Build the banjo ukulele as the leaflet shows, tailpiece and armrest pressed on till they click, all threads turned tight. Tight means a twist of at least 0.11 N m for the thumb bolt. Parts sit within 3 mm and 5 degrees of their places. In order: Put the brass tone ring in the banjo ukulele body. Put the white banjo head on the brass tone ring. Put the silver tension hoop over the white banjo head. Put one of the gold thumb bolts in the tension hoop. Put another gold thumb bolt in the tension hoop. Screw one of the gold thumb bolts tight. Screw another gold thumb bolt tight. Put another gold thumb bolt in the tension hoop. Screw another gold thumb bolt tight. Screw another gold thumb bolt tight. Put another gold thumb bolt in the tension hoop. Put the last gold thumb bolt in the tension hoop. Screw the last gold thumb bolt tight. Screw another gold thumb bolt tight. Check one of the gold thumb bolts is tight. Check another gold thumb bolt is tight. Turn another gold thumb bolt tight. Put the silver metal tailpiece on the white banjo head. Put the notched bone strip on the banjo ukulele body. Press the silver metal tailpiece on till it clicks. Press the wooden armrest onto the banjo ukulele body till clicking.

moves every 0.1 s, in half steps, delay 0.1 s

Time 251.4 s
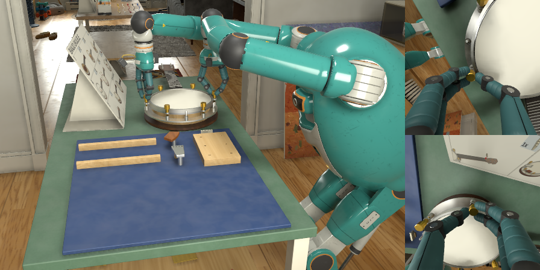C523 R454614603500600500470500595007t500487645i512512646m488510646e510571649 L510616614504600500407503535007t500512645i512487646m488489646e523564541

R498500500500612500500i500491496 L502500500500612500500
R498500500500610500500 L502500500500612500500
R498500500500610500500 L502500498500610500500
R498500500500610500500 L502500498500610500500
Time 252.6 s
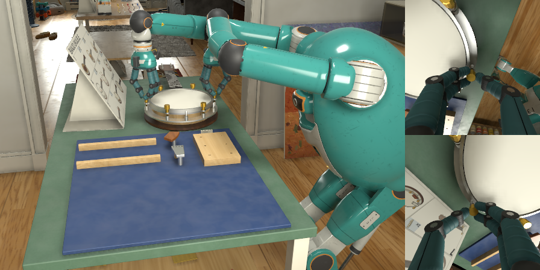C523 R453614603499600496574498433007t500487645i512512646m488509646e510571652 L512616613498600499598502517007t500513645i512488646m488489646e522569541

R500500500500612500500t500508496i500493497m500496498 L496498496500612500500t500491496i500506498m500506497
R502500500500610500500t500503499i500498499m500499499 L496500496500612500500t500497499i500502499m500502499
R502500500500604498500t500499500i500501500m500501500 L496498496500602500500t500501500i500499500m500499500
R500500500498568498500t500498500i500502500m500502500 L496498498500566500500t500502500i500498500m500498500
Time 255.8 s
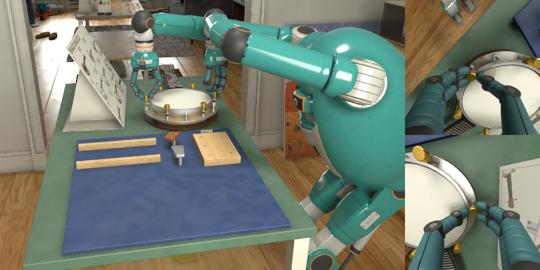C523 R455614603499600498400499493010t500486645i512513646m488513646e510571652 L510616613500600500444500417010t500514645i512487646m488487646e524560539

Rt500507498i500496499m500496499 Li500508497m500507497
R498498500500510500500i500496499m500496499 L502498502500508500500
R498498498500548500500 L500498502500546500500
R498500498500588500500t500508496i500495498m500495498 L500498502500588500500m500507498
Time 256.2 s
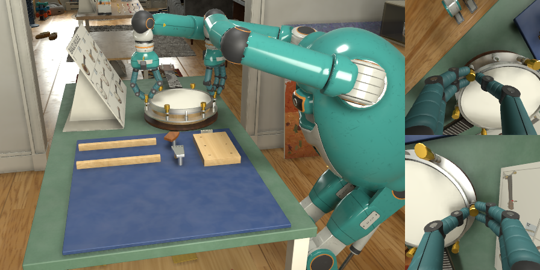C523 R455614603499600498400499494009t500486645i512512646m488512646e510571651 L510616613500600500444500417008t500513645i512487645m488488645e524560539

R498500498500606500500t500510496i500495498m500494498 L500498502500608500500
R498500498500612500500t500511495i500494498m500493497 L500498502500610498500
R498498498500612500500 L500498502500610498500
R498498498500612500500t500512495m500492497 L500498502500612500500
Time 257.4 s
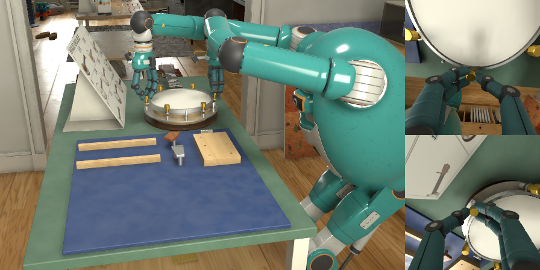C523 R454614603499600498569502572007t500487645i512511646m488512646e510571650 L511616614500600500486500599007t500513645i512488645m488488646e522567541

R500498500500612500500 L500498498500610500500
R500498500500612498500 L500498498500610500500
R502498500498610498500 L500498498500610500500
R502498500500610500500 L500498498500612500500
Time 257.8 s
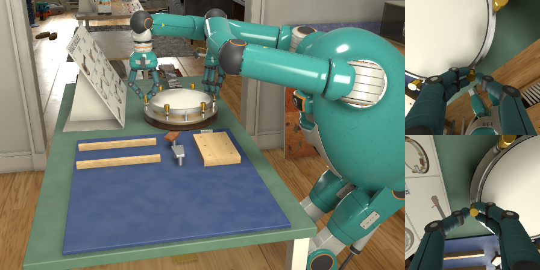C523 R453614603500600499599500486007t500487645i512512646m488512646e510571650 L511616614501600500572500570007t500513645i512488645m488488646e522569541

R502498500500610500500 L498498498500610500500
R502498500500610500500 L498498498502610500500
R502498500500610500500 L498498498502610500500
R502498498500612500500t500508497i500495498m500494498e502492502 L498498498500612500500t500491496i500505498m500504498
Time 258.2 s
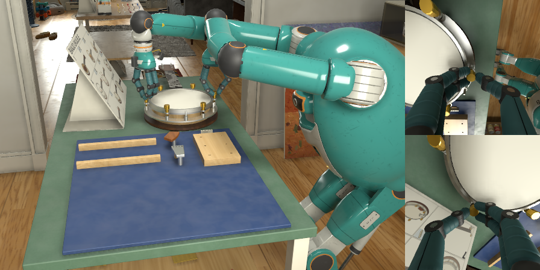C523 R454614604499600498565499424007t500487645i512511646m488512646e510571651 L512616613501600500600499504007t500513645i512488645m488489646e522570540

R502498498500612500500t500503499i500498499m500498499 L498498498500612500500t500497499i500502500m500502500
R502498498498604500500t500499500i500501500m500501500 L496498500500604500500t500501500i500499500m500499500
R500498498498566500500t500498500i500502500m500502500 L498498500500566500500t500502500i500498500m500498500
R500500500500520500500t500498499i500503500m500503500 L500500500500520500500t500502500i500497500m500497500
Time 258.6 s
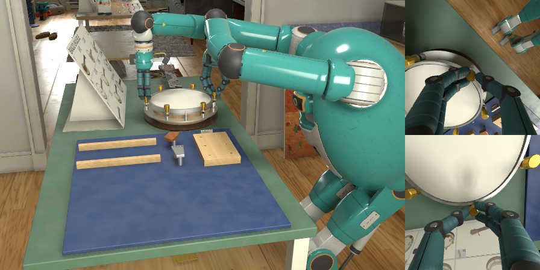C523 R454614603499600498483498402010t500485645i512512646m488512646e510570651 L511616613500600500567500426010t500515645i512487646m488488646e522571540

R500500500500462500500 L500500500500462500500
R498502500500414500500 L500502500500414500500i500499500
R498502500500394500500i500501500 L500500502500392500500i500501500
R498500500502390500500 L500500502500390500500
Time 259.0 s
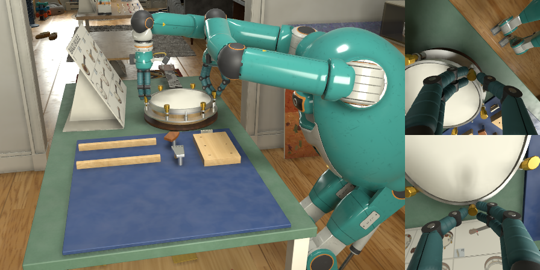C523 R454614603499600498520498402014t500483644i512515646m488515646e510570651 L511616613501600500590500456014t500516645i512485646m488485646e522570540

R498500500502388500500 L500500502500390500500
R500500498500388500500i500501500m500501500 L500500502500388500500
R500500498500390500500t500499500 L500500502500388500500
R500500500500390500500t500499501i500502501m500502501 L500500502500390500500
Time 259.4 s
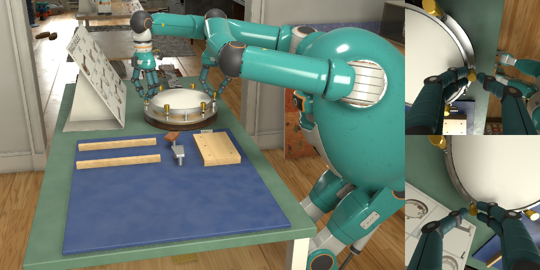C523 R453614603499600498581499441015t500483644i512515646m488515646e510570650 L511616613501600500596499527014t500517645i512486646m488485646e522570540

R500500498500390500500 L498500500500390500500t500501500i500499500m500499500
R500500498500388502500t500499501 L498500500500390500500i500498500m500498500
R500500498500388502500 L498500500500390500500t500502500i500497501
R500500500500390500500 L498500502498390500500
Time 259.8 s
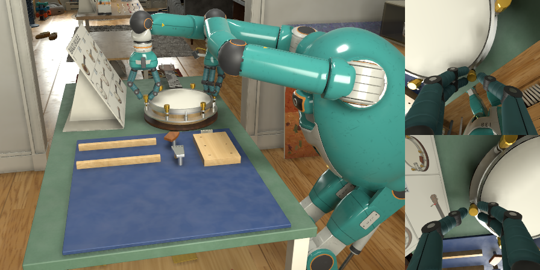C523 R453614603499600498595501530018t500482645i512517647m488517647e510571650 L511616614501600501535499594015t500517645i512485646m488484646e522568540

R500500498500390500500 L500500502498388500500
R502500498500390500500i500501500 L500500500500388502500m500499500
R502500500500390500500 L498500498500390502500
R502500500500390500500 L498500498500390500500
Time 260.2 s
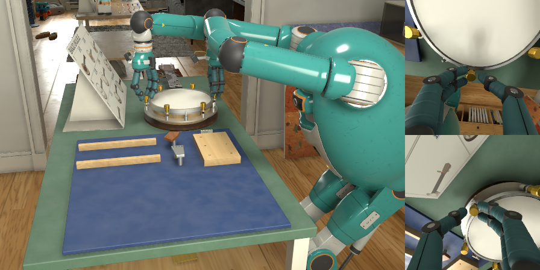C523 R454614602499600498542502591018t500482645i512517647m488517647e510571650 L511616614500600500454500589018t500518645i512483647m488483646e522566540

R500500500500388500500 L498500500500390500500
R500500500500388502500 L500500498500390500500
R502500500500390502500 L500498498500388500500
R502500502500390500500t500504500i500496500m500495500 L500498498500388500500t500496500i500504500m500503500
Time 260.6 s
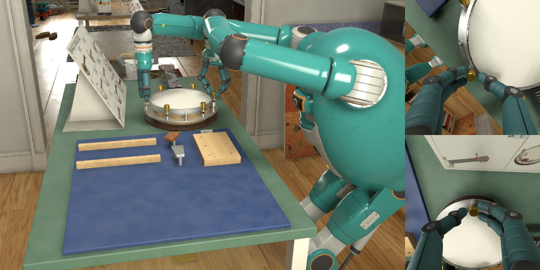C523 R454614602499600498470501595018t500482645i512518647m488517647e510571650 L510616613500600500407500536018t500518645i512483647m488483646e523565540

R502500502500390500500t500505500i500495500 L500500498500390500500t500495500i500505500m500504500
R502500502500390500500t500505500i500495500m500495500 L500502498500390500500i500505500
R500500502500388500500t500502499i500499499m500498499 L500500500500390500500t500497500m500504500
R500500502500396500500t500506497i500497498m500496498 L502500500500396500500t500496498i500503498m500502499
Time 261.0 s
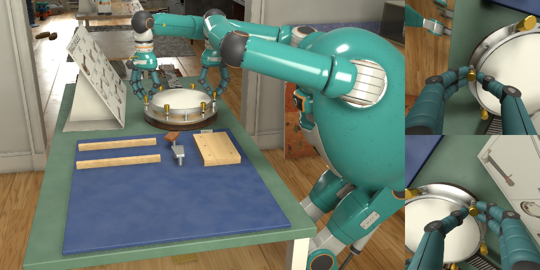C523 R454614603499600498406500533011t500485646i512514647m488513647e510571651 L510616613500600500416500446011t500515646i512487647m488486646e523561539

R500500500500436500500t500510495i500493497m500493497 L502500500500434500500t500491496i500506497m500505498
R500500500500478500500t500512495i500492497m500492497 Lt500488494i500508496m500507497
Rt500508497i500495499m500494498 Lt500490496i500506498m500505498
Lt500492497m500503499
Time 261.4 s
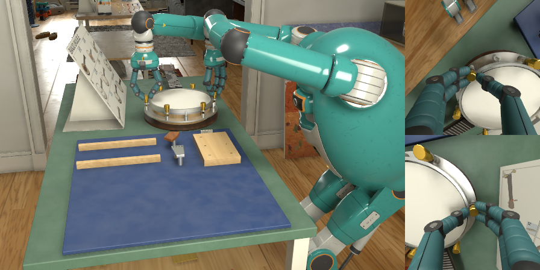C523 R454614603500600498400499494008t500487645i512512645m488512646e510571651 L510616613500600500443500418008t500513645i512488646m488488645e523561539

R498498498500508500500 L500498500500508500500t500490496i500507497m500505498
R498498498500546500500 L500498502500546500500t500489495i500508497m500506498
R498500498500588500500t500509497 L498498502500588500500t500492497i500506498m500503499
R498500498500606500500t500510496i500495498m500493498 L498498502500606500500t500491497m500503499
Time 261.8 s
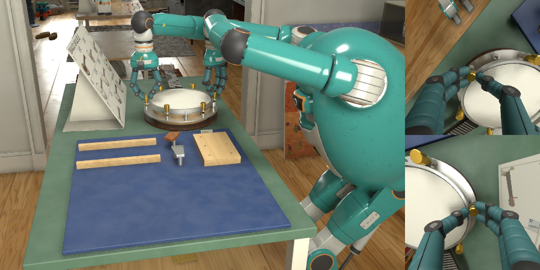C523 R454614603500600498400500508008t500486645i512511646m488512646e510571651 L510616613500600500432500427008t500513645i512488646m488488645e523561539

R498500498500612500500t500511495m500493497 L500498502500610500500t500490496i500507497m500504498
R498500498500612500500t500512495i500494498m500492497 L500498502500612500500t500489495i500509497m500506498
R498498498500612500500t500513495i500493498m500491497 L500498502500612500500t500488495
R496498500500612500500 L500498502500610500500i500510497m500507498
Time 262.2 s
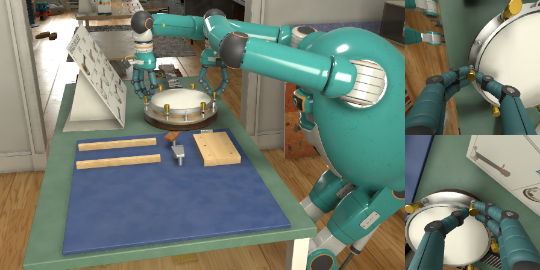C523 R454614603500600498446501584007t500487645i512511646m488512646e510571651 L510616613500600500401500510008t500513645i512488646m488488646e523564540

R496500500500612500500 L502498502500610500500
R496500500500612500500t500511495i500493497 L502498500500610500500
R498500502500612500500t500510496i500494498m500492497 L502500500500610500500
R498500502500612500500t500508496i500495498m500493497 L502500500500612500500
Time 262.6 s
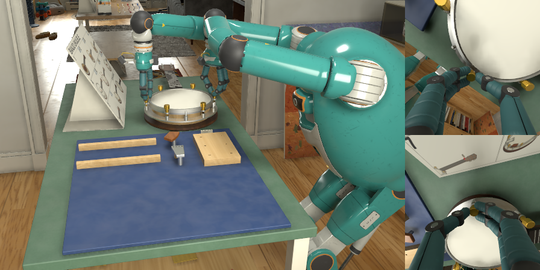C523 R454614602499600498516502599007t500487645i512512646m488512647e510571650 L510616614500600500432500574007t500513645i512489646m488488646e522566540

R498500502500612500500t500508497 L500498500500612500500t500490496i500507497m500505498
R498500502500612500500t500507497i500496498 L500498500500610500500m500504498
R498500502500610500500 L500498498500610500500t500491496
R498500502500610498500t500508497 L500498498500610500500
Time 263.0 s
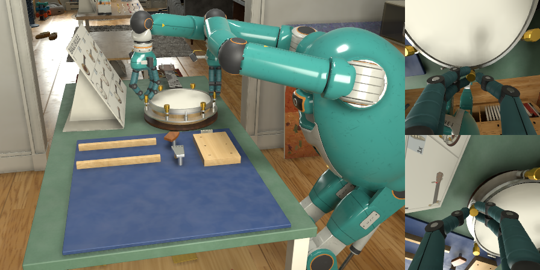C523 R453614603499600498584502554008t500487645i512512646m488512647e510571650 L511616614500600500509500600007t500513645i512488646m488488646e522568541

R500500502500610498500t500509496i500495498 L500498498500610500500
R500500502500612500500i500494498m500492497 L500498498500612500500t500490496
R500500502500612500500 L500498498500612500500m500505498
R502498500500610500500t500510496i500493498 L498498498500610500500
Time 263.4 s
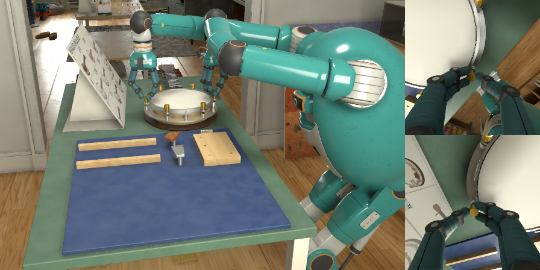C523 R453614603499600498596500473008t500487645i512512646m488512647e510571650 L511616614500600500580500560007t500513645i512489646m488488646e522569541

R502498500500610500500 L498498498500610500500
R502500500500610500500 L498498498500610500500
R500500500500610500500t500507497i500495498m500494498 L498498498500610500500t500492497i500505498m500503499
R500498500498612500500t500503499i500498499m500498499 L498498498500612500500t500497499i500502500m500501500
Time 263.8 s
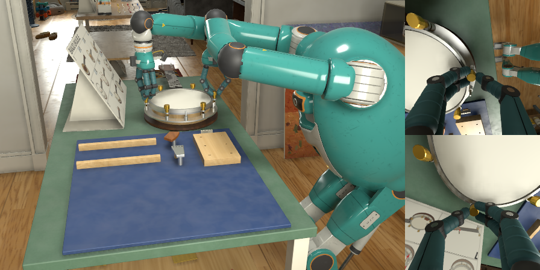C523 R454614604499600499545499411007t500487645i512512646m488512646e510571651 L511616613500600500598500481007t500513645i512489646m488489646e522570540

R500498498498604500500t500499500i500501500m500501500e502494504 L498498498500604500500t500501500i500499500m500499500
R500500498500568500500t500498500i500502500m500502500 L498498500500568500500t500502500i500498500m500498500
R500500500500520500500t500497500i500504500m500504500 L498500500500520500500t500503500i500497500m500496500
R500500500500460500500m500504500 L500500500500460500500t500503500
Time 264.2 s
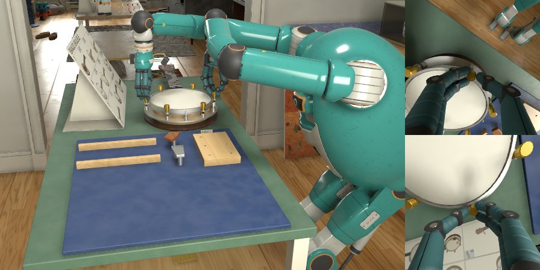C523 R454614604499600498477498403011t500485646i512513646m488513647e510570651 L511616613500600500563500422011t500515646i512487647m488487646e522571540

R498500500500414500500t500498500i500503500 L500500502500414500500i500498500m500498500
R498500500500394500500m500502500 L502500502500394500500i500498500m500499500
R498500500500390500500 L502502502500390500500m500499500
R498500500502390500500m500501500 L500500500500390500500i500498500
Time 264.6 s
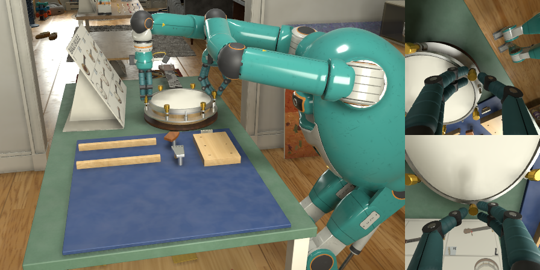C523 R454614604499600498528498404017t500482646i512516646m488517647e510571651 L511616613500600500593500463016t500518646i512485647m488484646e522571540

R500500498502388500500i500501500 L500500502500388500500m500498501
R500500498500388500500 L500500502500388500500
R500500498500390500500t500499500 L500500502500390500500
R500500498500390500500 L498500502500390500500
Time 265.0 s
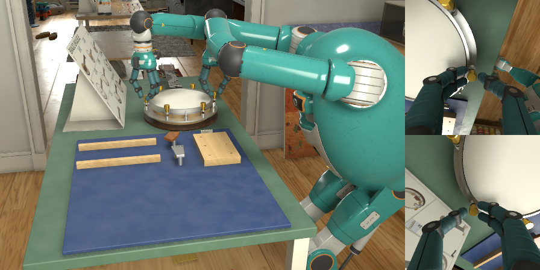C523 R453614603500600498594500466018t500482646i512517646m488517647e510571650 L511616614500600500585500553018t500518646i512483647m488483647e522569541

R500500498500390500500 L498500500500390500500
R500498498500390502500 L498500500500390500500
R500500498500388502500 L498500500500388500500
R500500500500388500500 L498500500500388500500
